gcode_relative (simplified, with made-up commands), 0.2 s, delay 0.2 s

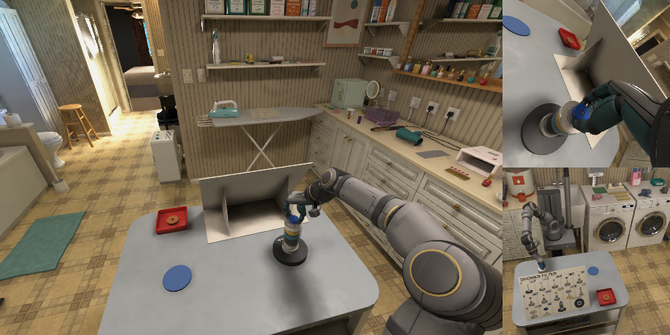R 526 -115 1021, -1 -1 -100, 85 53 -1, 23, tips 11 20 104, 18 56 105, 3 55 105. Base. Camera 27 138 1538, 84 -19 -51, -22 -98 0

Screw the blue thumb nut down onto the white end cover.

G91 G1 X-0.1 Y0.0 Z0.4 A0.0 B-0.1 C-19.6 S7.6
M100 (thumb) 1.0 -0.6 0.7
